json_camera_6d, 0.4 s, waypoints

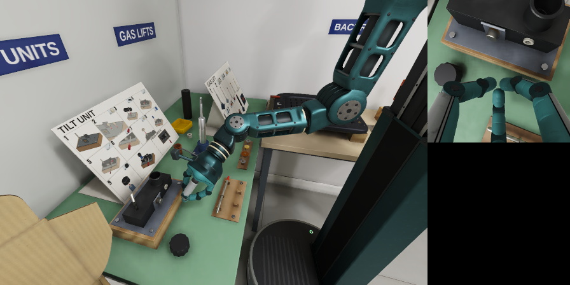R -75 155 573, -48 76 44, 38 -27 89, 6, tips 0 -13 151, 9 5 151, -9 5 150. Base. Camera 529, -1 -82 -57
{"arm": {"position": [-0.075, 0.155, 0.573], "rotation": [-0.790, -0.592, 0.160, 0.379, -0.267, 0.886], "gripper": 0.006, "thumb": [0.000, -0.013, 0.151], "index": [0.009, 0.005, 0.151], "middle": [-0.009, 0.005, 0.150]}, "base": [0.000, 0.000, 0.000]}

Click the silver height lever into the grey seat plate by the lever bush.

{"arm": {"position": [0.003, 0.131, 0.621], "rotation": [-0.976, -0.198, -0.090, 0.023, -0.503, 0.864], "gripper": 0.027, "thumb": [0.000, -0.022, 0.153], "index": [0.019, 0.011, 0.152], "middle": [-0.019, 0.010, 0.153]}, "base": [0.000, 0.000, 0.000]}
